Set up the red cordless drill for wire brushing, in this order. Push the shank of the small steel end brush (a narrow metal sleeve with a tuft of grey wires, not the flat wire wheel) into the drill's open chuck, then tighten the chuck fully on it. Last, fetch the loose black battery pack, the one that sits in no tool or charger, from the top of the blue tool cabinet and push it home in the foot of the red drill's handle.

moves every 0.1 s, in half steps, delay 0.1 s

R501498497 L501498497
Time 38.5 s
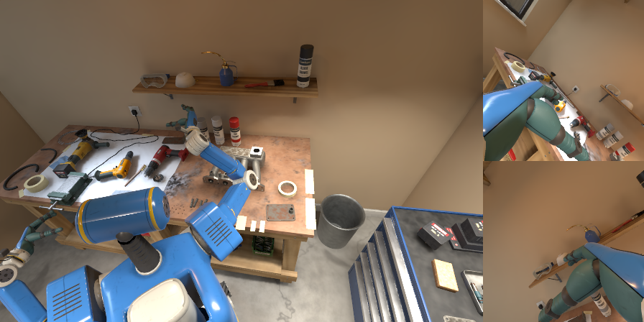C544 R415641473415511552549478584096t515488623i521606624m504606625e488712432 L296695376569510571572495431096t515512623i521394624m504394625e315754285

B502502497
B506507490
L500498500 B513515480
B519523470
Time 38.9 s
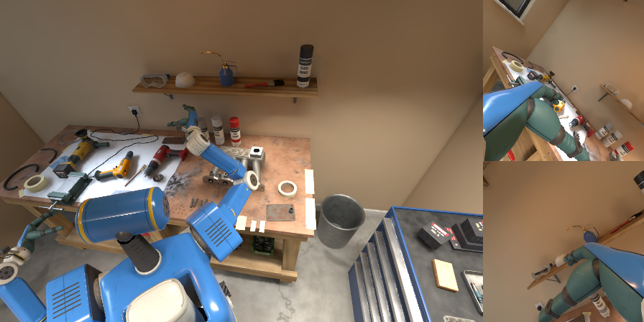C544 R418641473417511554552479583096t515488623i521606624m504606625e488712430 L296694380571511569570495429096t515512623i521394624m504394625e311754289

R487496498 B525529460
B531535451
B536540444
B540543438
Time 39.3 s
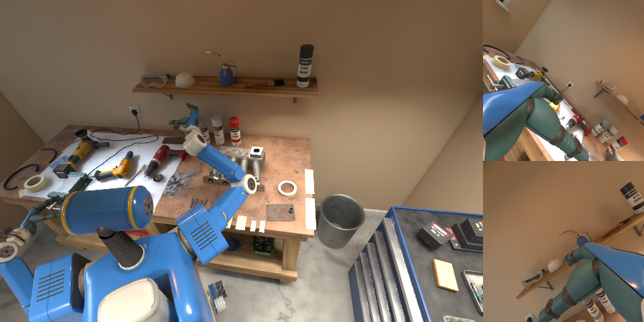C544 R420640476425511566563478575096t515488623i521606624m504606625e485711424 L286695401580511559559495420096t515512623i521394624m504394625e289754309

B544546433
B546548430
B547550428
B547550427
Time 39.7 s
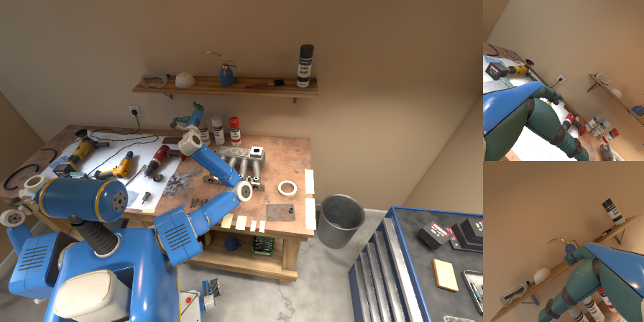C544 R427641480441511580577478560096t515488623i521606624m504606625e479712415 L280695435591511541541495409096t515512623i521394624m504394625e264754343

B547549429
B545547431
B541545436
B537541442
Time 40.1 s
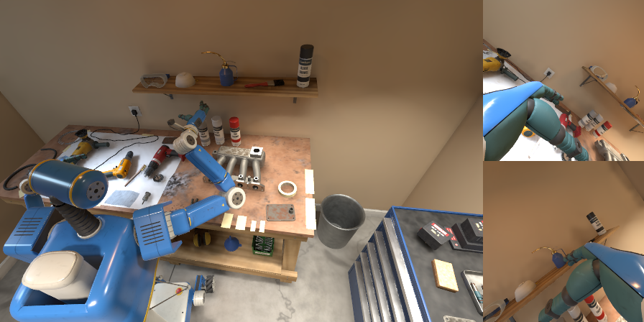C544 R433641483458512590587478543096t515488623i521606624m504606625e472712408 L280695469597510521522495403096t515512623i521394624m504394625e246754382

B533536448
B528530457
B522524466
L506494494 B515517476
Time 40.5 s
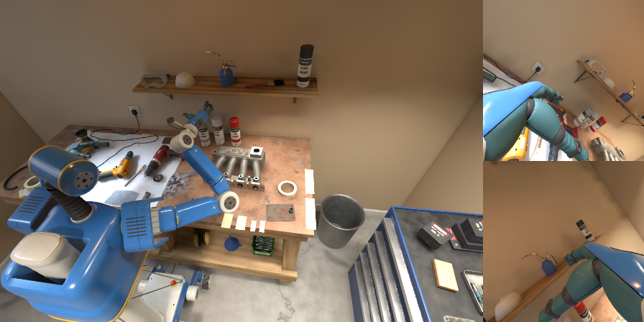C544 R438641484471512595593478531096t515488623i521606624m504606625e466712404 L284695490599510508508495400096t515512623i521394624m504394625e239754409

B508510486
hold
hold
R503498493
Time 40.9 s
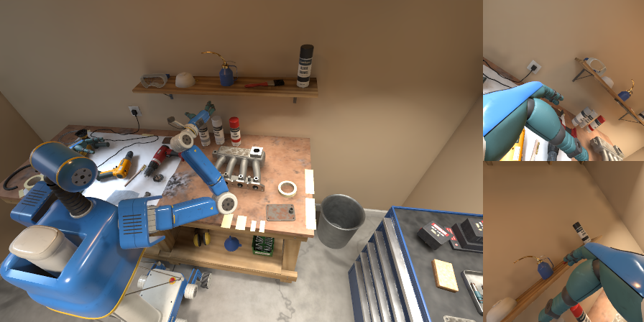C544 R439641483473511596593478529096t515488623i521606624m504606625e465712403 L286695493599511505506495400096t515512623i521394624m504394625e238754414

hold
hold
hold
hold
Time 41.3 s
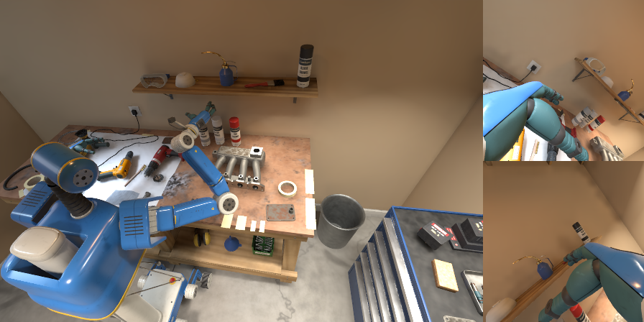C544 R439641483473511596593478529096t515488623i521606624m504606625e465712404 L286695494599511505506495400096t515512623i521394624m504394625e238754414

hold
hold
hold
R488508495500492493500t500503501i500497501m500496500 L507500503505506504500t500497501i500503501m500503500
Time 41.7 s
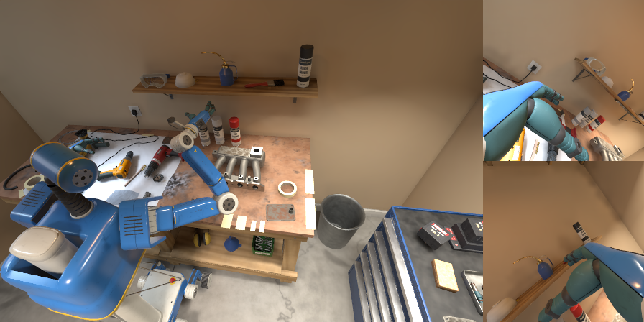C544 R439641483473511596593478529096t515488623i521606624m504606625e465712404 L286695493599511505506495400096t515512623i521394624m504394625e238754414

R475518489499484487500t500512501i500488501m500488500 L514502508512512509500t500496501i500505501m500505500
R466528485498478480500m500488500 L521504511519516512500t500495501m500505500
R459534485498474478500t500512500i500489500m500488500 L524506514523518515500t500494500i500505500m500505500
R456536484499472475500t500511500i500489500m500488500 L527508514521520516500t500494501i500503501m500502500
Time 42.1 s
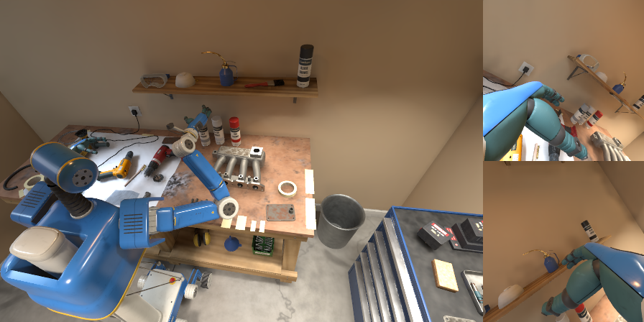C544 R433647481462516591585468542077t515501624i521593626m504593625e465717399 L290697496598518497496506400091t515506624i521401625m504400625e240753418

R454536485499470475500t500512500i500489500m500488500 L528506516522522517500t500477502i500515502m500508500
R456536484499470475500t500502500i500501500m500498500 L528506516524522516500t500492501i500505501m500503500
R453536484498470473500t501515499i500493500m500496500 L528506516524522516500t500483500i500511500m500506500
R453536484498470473500t500503500i500496500m500496500 L527508514524520516500t500512498i500492498m500498500
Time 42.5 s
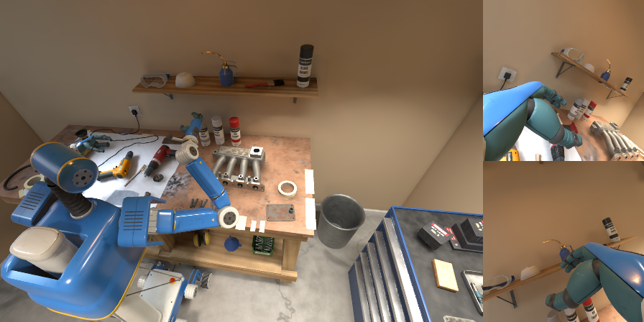C544 R422655478447526581567454558059t515511624i521585626m504584625e465724391 L295699499594531485478520405068t515491626i521411627m504405625e242750426

R454534485499470475500t500503500i500497500m500495500 L527506514524520516500
R454534485497470476500t500508499i500494499m500496499 L527506514524522516500
R454534485497470476500t502527494i500483497m500492498 L528506516522522517500
R452536486498470473500t500498500i500499500m500499500 L530508515523522519500
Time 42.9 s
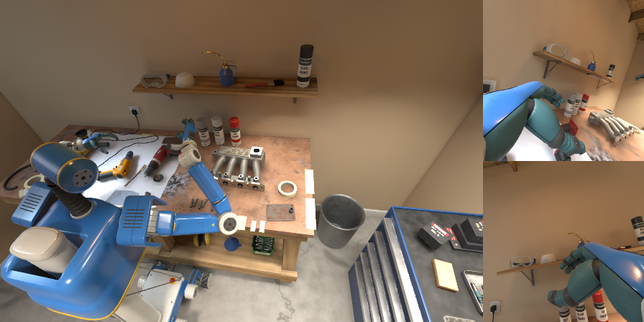C544 R412663475437537568544445571035t516525623i521574625m504577624e466725385 L301701502586545478461532414085t515503624i521403625m504403625e244746434

R452536486499470475500m500502501 L529506513524520516500
R451534485499470475500i500509501 L529506513524520516500
R451536485499470475500 L529506513524520516500
R452536486498470473500 L529506513524522516500
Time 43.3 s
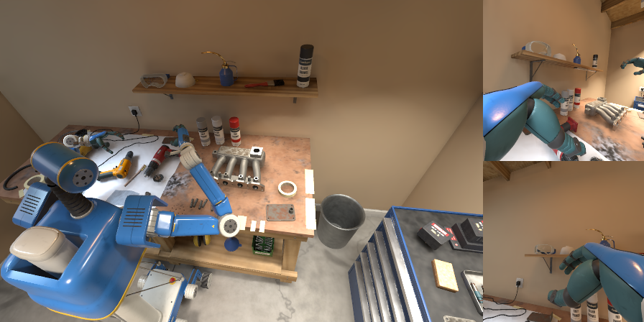C544 R402672472432550554518439577049t515515624i521579625m504579625e467724383 L307704505577559474445540427085t515503624i521403625m504403625e247742441

R451536487496470474500 L529508513524522516500
R450534486496470474500 L529506513524520516500
R450534486499472475500 L529506513522520517500
R449534484499470475500 L529506513524522516500
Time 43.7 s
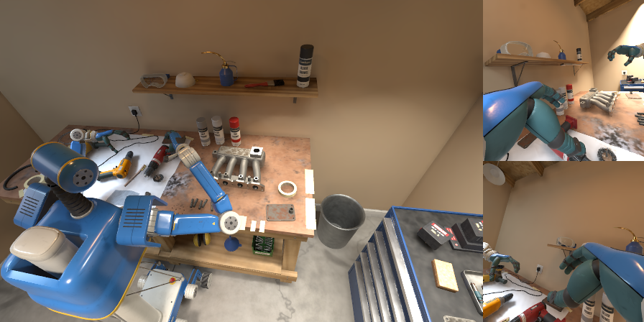C544 R392680469433563539490440579049t515515624i521579625m504579625e468721385 L312706509565572474429543444085t515503624i521403625m504403625e250736449

R451534485499470475500 L529508513524522516500
R450536486498470473500 L530508512524520516500
R448536487498470473500 L530506512524520516500
R447536485498470473500 L528506511525522518500
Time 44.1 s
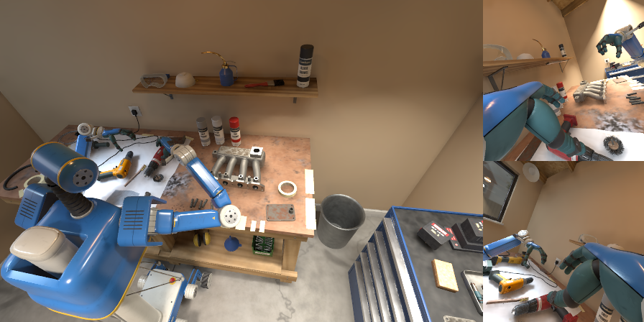C544 R382689466439576525462445575049t515515624i521579625m504579625e467718392 L318709512552583478417542462085t515503624i521403625m504403625e254731455

R449534484499472475500 L528508511524522516500
R449536484499472475500 L528508511524522516500
R447536485496470474500 L529508510524520516500
R448536487496470474500 L529506510522520517500
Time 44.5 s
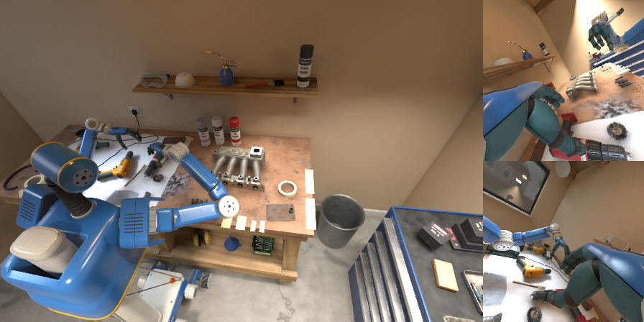C544 R372697463450586512439455565049t515515624i521579625m504579625e465715402 L324712515538591485408536483085t515503624i521403625m504403625e259725460

R447536485499470475500 L529508510522522517500
R447536485499472475500 L529508510524522516500
R447534485499472475500 L529508510524522516500
R446534483499472475500 L529508510524520516500
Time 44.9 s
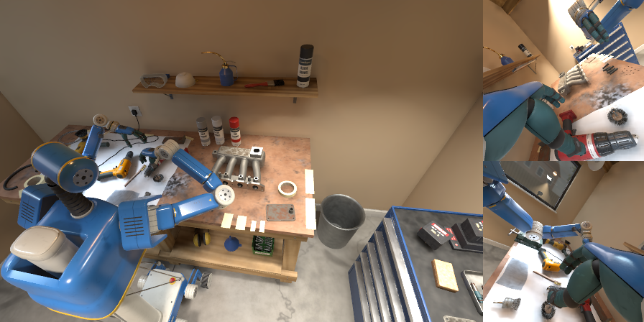C544 R362705460465594502420469551049t515515624i521579625m504579625e459712414 L329714518525597495403525503085t515503624i521403625m504403625e264720464

R446536483498470473500 L528508509524520516500
R447536485498470473500 L527510510524520516500
R447536485499472475500 L527508510524522516500
R451534485498474478500 L526508508521520516500
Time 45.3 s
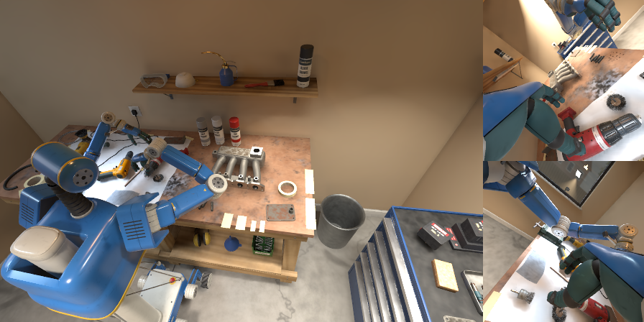C544 R352714457484599495407486533049t515515624i521579625m504579625e450709427 L335717521514599509403512520085t515503624i521403625m504403625e269715467

R457530486499476479500 L522506506519516512500
R464524486500480484500 L519504505515514510500
R471518490499484487500 L514504504512512509500
R482510492 L510502501
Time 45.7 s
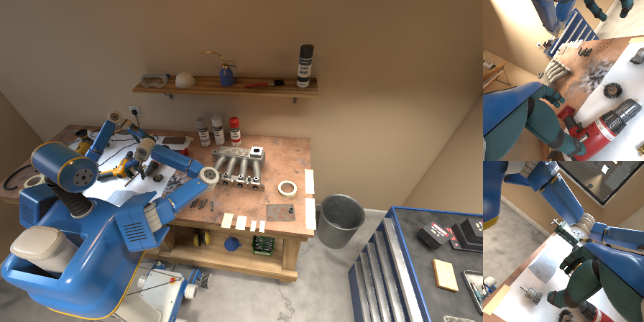C544 R344720454497600493402499518049t515515624i521579625m504579625e441707435 L338719523507598518405501531085t515503624i521403625m504403625e273712469

L503498498504502502500
R501498497500500500500
hold
hold
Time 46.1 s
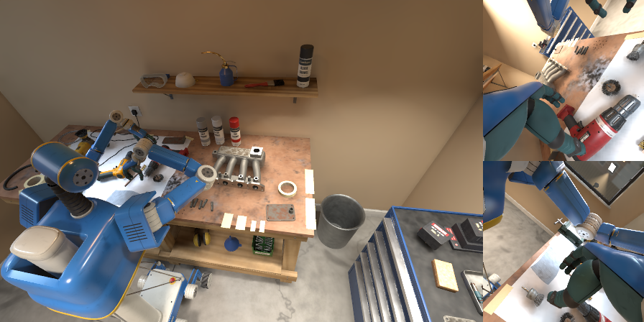C544 R344720454499600493401500517049t515515624i521579625m504579625e440707436 L339719523506598520405500532085t515503624i521403625m504403625e273712469

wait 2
R500496496 L501496497
R500494496
L501494495
L500496496
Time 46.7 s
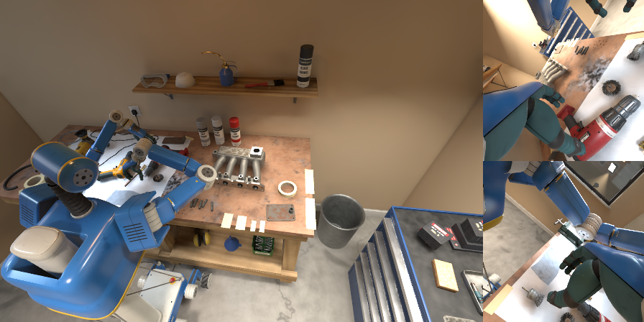C544 R344720454499600493401500517049t515515624i521579625m504579625e440706436 L339718523506598520405500532085t515503624i521403625m504403625e273712469

hold
hold
R496524498 L501522502
R493550497 L503548505
R492576498 L505576509
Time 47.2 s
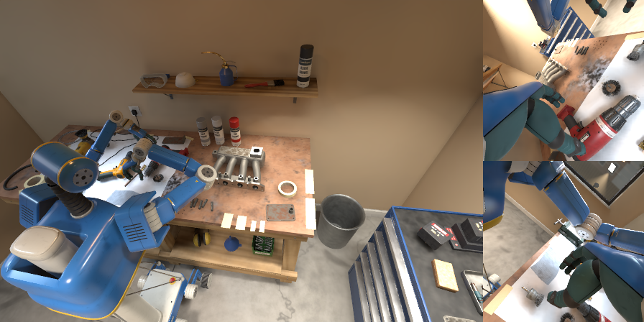C544 R343723454499600493401500517049t515515624i521579625m504579625e440709435 L339721524506598520405500532085t515503624i521403625m504403625e273714468

R490586499500498500500 L505586513
R490594499 L504594514
R490588499 L504588514502498499500
R493582497 L504580511
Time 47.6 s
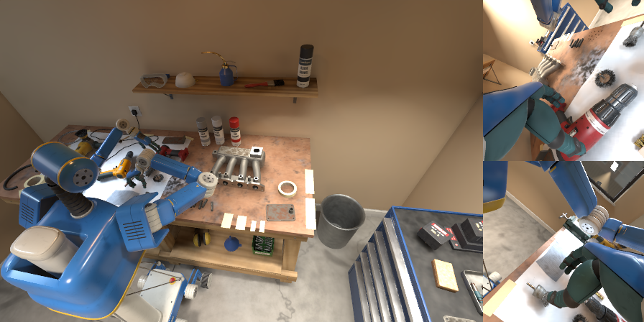C544 R341741454499600492401500516049t515515624i521579625m504579625e440720431 L340740527506598519405500532085t515503624i521403625m504403625e273722465

R494574494 L504572511
R497560495 L503558510
R499550494 L504550507
R501538495 L503538505
